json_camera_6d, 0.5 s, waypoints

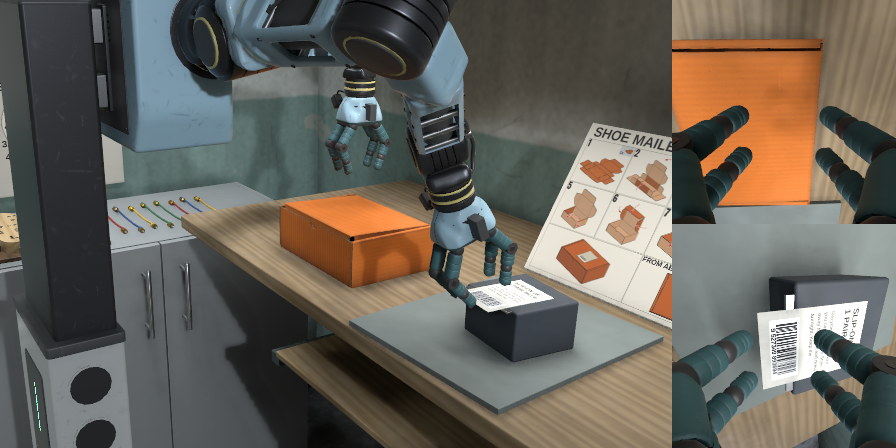R 201 82 1048, 33 84 44, 85 -46 26, 44, tips 19 -30 131, 19 30 131, -19 30 131, -19 -30 131. L 43 -119 1472, -1 95 30, 85 -15 51, 51, tips 19 34 131, 19 -34 131, -19 -34 131, -19 34 131. Base. Camera 1376, 1 -95 -31
{"right": {"position": [0.201, 0.082, 1.048], "rotation": [-0.421, -0.287, 0.861, 0.847, -0.465, 0.259], "gripper": 0.044, "thumb": [0.019, -0.030, 0.131], "index": [0.019, 0.030, 0.131], "middle": [-0.019, 0.030, 0.131], "ring": [-0.019, -0.030, 0.131]}, "left": {"position": [0.043, -0.119, 1.472], "rotation": [-0.529, -0.265, 0.806, 0.848, -0.150, 0.508], "gripper": 0.051, "thumb": [0.019, 0.034, 0.131], "index": [0.019, -0.034, 0.131], "middle": [-0.019, -0.034, 0.131], "ring": [-0.019, 0.034, 0.131]}, "base": [0.000, 0.000, 0.000]}

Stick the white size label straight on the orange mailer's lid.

{"right": {"position": [0.215, 0.096, 1.059], "rotation": [-0.421, -0.287, 0.861, 0.846, -0.466, 0.259], "gripper": 0.044, "thumb": [0.019, -0.030, 0.131], "index": [0.019, 0.030, 0.131], "middle": [-0.019, 0.030, 0.131], "ring": [-0.019, -0.030, 0.131]}, "left": {"position": [0.044, -0.119, 1.472], "rotation": [-0.529, -0.266, 0.806, 0.848, -0.150, 0.508], "gripper": 0.052, "thumb": [0.019, 0.034, 0.131], "index": [0.019, -0.034, 0.131], "middle": [-0.019, -0.034, 0.131], "ring": [-0.019, 0.034, 0.131]}, "base": [0.000, 0.000, 0.000]}
